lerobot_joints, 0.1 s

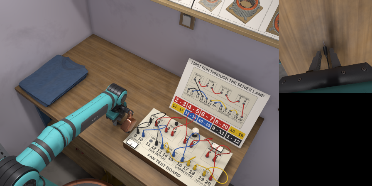R joints 26 -17 126 4 72 91, 428 -165 29, 3 6 -100, 88 -48 0, 26. Camera -350 -359 1153, 66 6 -75, 9 -100 -1
{"j1.pos": 26.3, "j2.pos": -17.5, "j3.pos": 125.6, "j4.pos": 4.0, "j5.pos": 71.6, "j6.pos": 90.8, "grip.pos": 24}

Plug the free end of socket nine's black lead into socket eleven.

{"j1.pos": 26.3, "j2.pos": -17.1, "j3.pos": 126.9, "j4.pos": 4.0, "j5.pos": 69.8, "j6.pos": 91.7, "grip.pos": 24}
